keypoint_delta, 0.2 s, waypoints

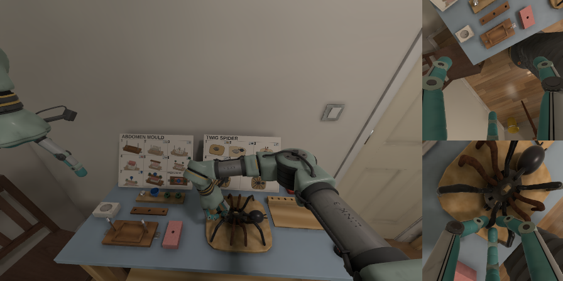R 33 540 351, 32 95 3, 20 -4 -98, 14, tips 0 -16 147, 12 7 147, -12 7 146. L -394 233 256, 0 100 0, 100 0 -1, 142, tips 0 82 147, 71 -41 147, -71 -41 147. Base. Camera 629, 0 50 87, 100 0 0

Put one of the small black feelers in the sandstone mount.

R500506503498502487497500496t500503500i499498499m501499499 L500500500500500500500500500 B501501500
